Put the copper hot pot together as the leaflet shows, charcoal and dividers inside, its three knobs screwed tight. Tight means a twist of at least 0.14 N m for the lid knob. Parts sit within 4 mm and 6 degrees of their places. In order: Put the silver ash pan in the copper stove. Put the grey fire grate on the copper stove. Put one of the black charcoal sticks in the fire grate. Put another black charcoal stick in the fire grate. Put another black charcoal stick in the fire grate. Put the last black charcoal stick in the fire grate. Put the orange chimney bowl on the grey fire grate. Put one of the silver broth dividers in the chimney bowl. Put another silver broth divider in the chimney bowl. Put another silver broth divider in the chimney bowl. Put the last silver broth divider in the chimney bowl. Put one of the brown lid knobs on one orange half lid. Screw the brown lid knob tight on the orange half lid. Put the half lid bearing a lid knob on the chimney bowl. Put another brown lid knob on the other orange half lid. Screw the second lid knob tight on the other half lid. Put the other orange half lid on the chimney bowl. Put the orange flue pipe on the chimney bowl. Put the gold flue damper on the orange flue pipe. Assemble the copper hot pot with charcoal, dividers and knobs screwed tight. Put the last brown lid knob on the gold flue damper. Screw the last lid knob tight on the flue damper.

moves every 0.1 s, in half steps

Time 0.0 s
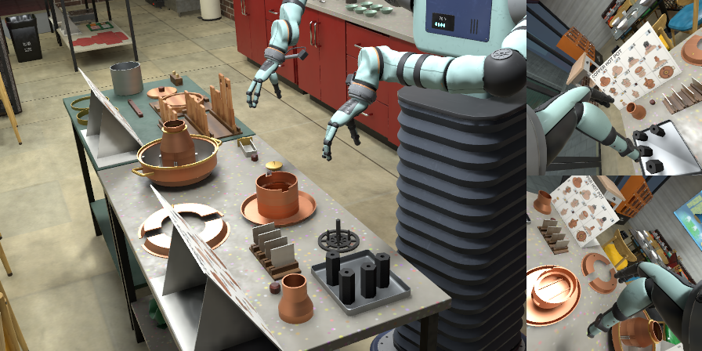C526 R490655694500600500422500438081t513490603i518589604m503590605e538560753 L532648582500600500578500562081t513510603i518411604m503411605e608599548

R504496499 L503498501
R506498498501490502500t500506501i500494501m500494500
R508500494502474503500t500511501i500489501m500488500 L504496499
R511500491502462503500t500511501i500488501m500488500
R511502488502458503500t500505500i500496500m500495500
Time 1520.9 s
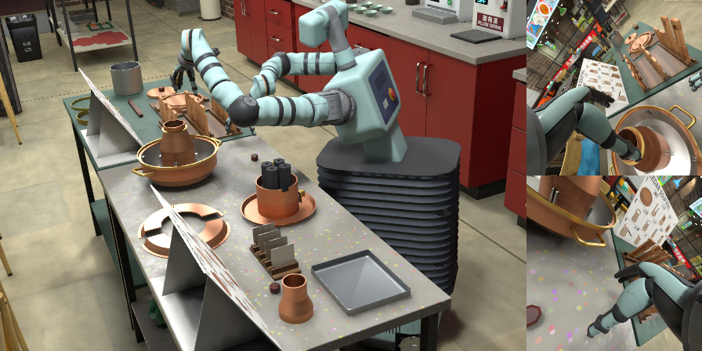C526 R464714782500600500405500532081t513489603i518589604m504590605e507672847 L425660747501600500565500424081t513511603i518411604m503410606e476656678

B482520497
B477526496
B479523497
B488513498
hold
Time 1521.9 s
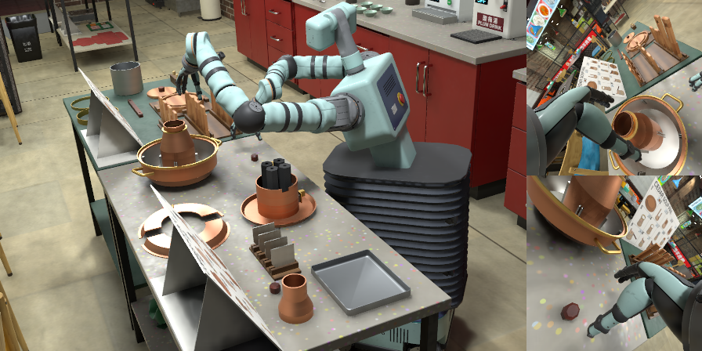C526 R470714769500600500405500533081t513489603i518589604m504590605e512672834 L430660734500600501564500423081t513511603i518411604m503410606e480656666

hold
hold
hold
hold
hold
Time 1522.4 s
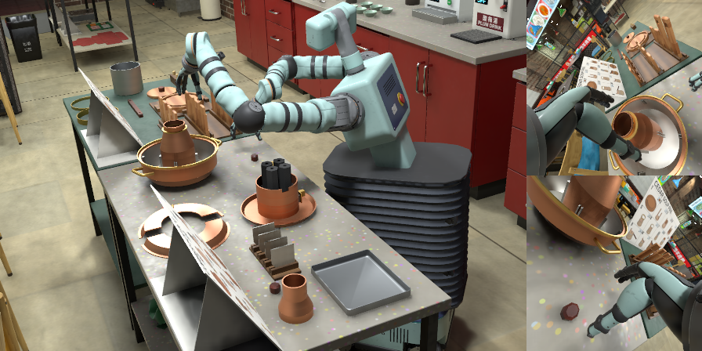C526 R469714770500600500405500533081t513489603i518589604m504590605e512672834 L430660735501600501564500423081t513511603i518411604m503410606e479656666

hold
B501499500
B508491501
B518481501
B524476502
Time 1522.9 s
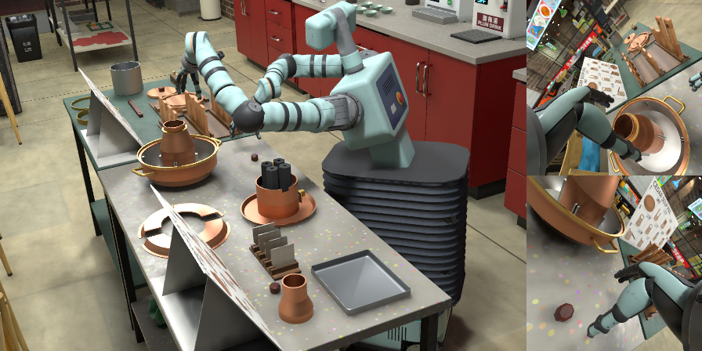C526 R468714774500600501405500532081t513489603i518589604m504590605e510672840 L429660738500600501564501423081t513511603i518411604m503410606e477656672

B522479501
B513488500
hold
hold
hold
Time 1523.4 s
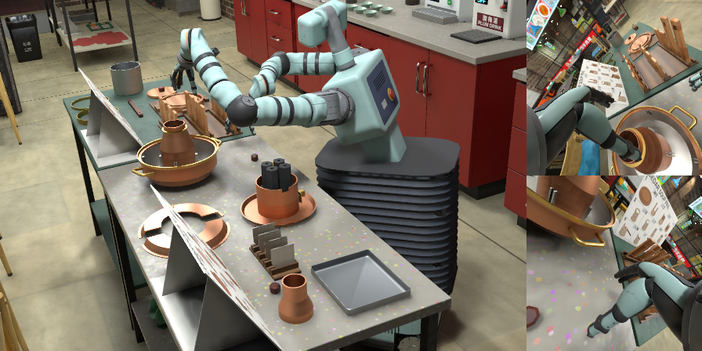C526 R464714783500600500405500532081t513489603i518589604m504590605e507672847 L425660748500600500564500424081t513511603i518411604m503410606e475656678

hold
hold
hold
hold
hold
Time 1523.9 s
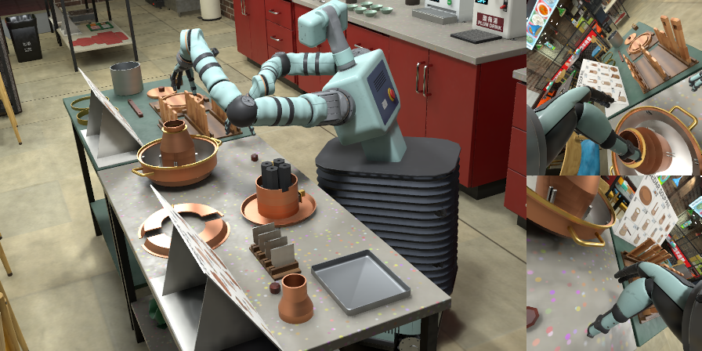C526 R464714783500600500405500532081t513489603i518589604m504590605e507672847 L425660748501600500564500424081t513511603i518411604m503410606e474656679

hold
hold
hold
hold
hold
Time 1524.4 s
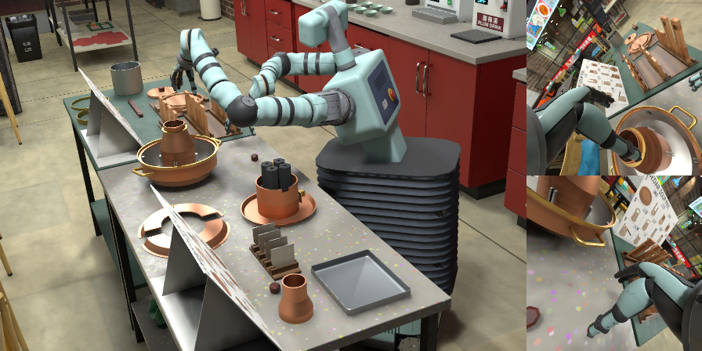C526 R464714782500600500405500532081t513489603i518589604m504590605e507672847 L425660747501600501564500424081t513511603i518411604m503410606e474656679

hold
hold
hold
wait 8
B498502500
B491510500
